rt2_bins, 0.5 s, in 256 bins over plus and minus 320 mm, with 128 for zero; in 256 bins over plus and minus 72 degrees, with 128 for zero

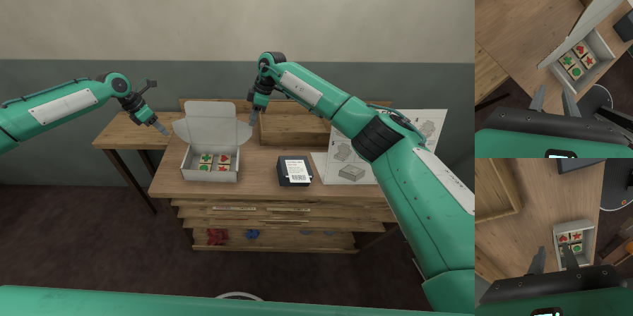R 738 -22 213, -3 24 -97, -100 1 3, 34. L 677 317 195, 18 -38 -91, -77 -63 11, 34. Base. Head 3 46. Camera 138 6 615, 69 3 -72, 5 -100 0

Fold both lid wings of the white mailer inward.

0 128 128 128 128 128 128 175 147 133 132 121 117 79 176 128 128 128 128 128
